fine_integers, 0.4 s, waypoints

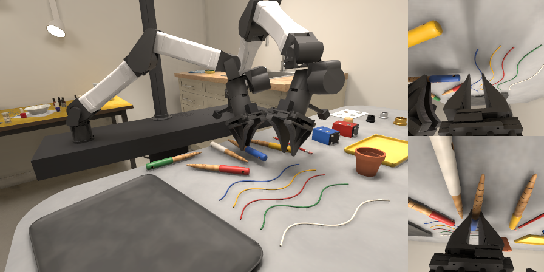R 347 147 28, 43 2 -90, -8 100 -2, 15. L 481 200 51, 7 -45 -89, 99 17 -1, 26. Camera 899 -231 312, -86 38 -34, 43 90 -6
34673,14732,2815,-1147,26935,29,1477,48117,20034,5119,17763,21075,-4335,2566

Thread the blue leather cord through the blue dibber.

34778,11307,7698,-1086,26874,61,996,48097,20032,5101,17765,21079,-4341,2571
